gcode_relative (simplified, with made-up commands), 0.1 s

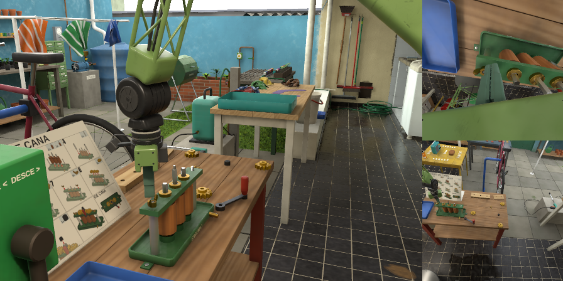R 777 -130 145, -1 0 -100, 51 -86 0, 0. Base. Camera 331 530 524, 39 -88 -29, -91 -40 0

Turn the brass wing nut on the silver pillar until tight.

G91 G1 X-9.9 Y0.9 Z-0.1 A0.0 B0.1 C-1.0 S0.3
